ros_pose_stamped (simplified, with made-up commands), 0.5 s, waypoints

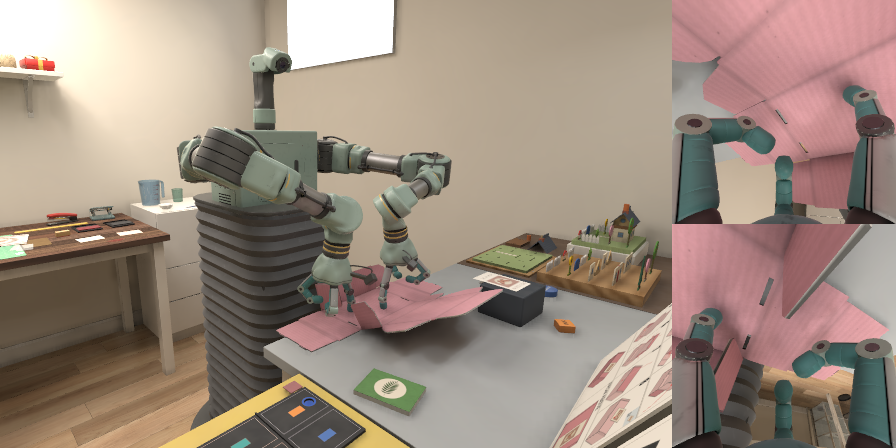R 401 -105 825, -14 -8 -99, -4 -100 8, 63, tips 0 -82 147, 16 9 109, -17 9 108. L 447 128 836, 0 24 -97, -1 -97 -24, 62, tips 0 79 147, 17 -9 108, -16 -9 108. Base. Camera 1033 -678 1236, -70 67 -22, 69 72 1
right_pose: {position: {x: 0.4010, y: -0.1046, z: 0.8247}, orientation: {x: 0.997, y: -0.025, z: -0.068, w: 0.039}}
right_gripper: {position: 0.0633}
right_thumb: {thumb_x: 0.0000, thumb_y: -0.0816, thumb_z: 0.1467}
right_index: {index_x: 0.0160, index_y: 0.0093, index_z: 0.1086}
right_middle: {middle_x: -0.0166, middle_y: 0.0090, middle_z: 0.1081}
left_pose: {position: {x: 0.4471, y: 0.1285, z: 0.8357}, orientation: {x: -0.993, y: 0.007, z: -0.001, w: 0.122}}
left_gripper: {position: 0.0616}
left_thumb: {thumb_x: 0.0000, thumb_y: 0.0787, thumb_z: 0.1466}
left_index: {index_x: 0.0166, index_y: -0.0093, index_z: 0.1081}
left_middle: {middle_x: -0.0162, middle_y: -0.0093, middle_z: 0.1082}
base: {forward: 0.0000, left: 0.0000, turn_left: 0.000}

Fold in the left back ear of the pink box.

right_pose: {position: {x: 0.4237, y: -0.1070, z: 0.8087}, orientation: {x: 0.997, y: 0.003, z: 0.008, w: 0.079}}
right_gripper: {position: 0.0634}
right_thumb: {thumb_x: 0.0000, thumb_y: -0.0821, thumb_z: 0.1466}
right_index: {index_x: 0.0158, index_y: 0.0093, index_z: 0.1085}
right_middle: {middle_x: -0.0167, middle_y: 0.0091, middle_z: 0.1080}
left_pose: {position: {x: 0.4471, y: 0.1313, z: 0.8237}, orientation: {x: -0.988, y: -0.007, z: -0.001, w: 0.157}}
left_gripper: {position: 0.0635}
left_thumb: {thumb_x: 0.0000, thumb_y: 0.0832, thumb_z: 0.1456}
left_index: {index_x: 0.0167, index_y: -0.0093, index_z: 0.1080}
left_middle: {middle_x: -0.0162, middle_y: -0.0094, middle_z: 0.1081}
base: {forward: -0.0003, left: 0.0003, turn_left: 0.000}
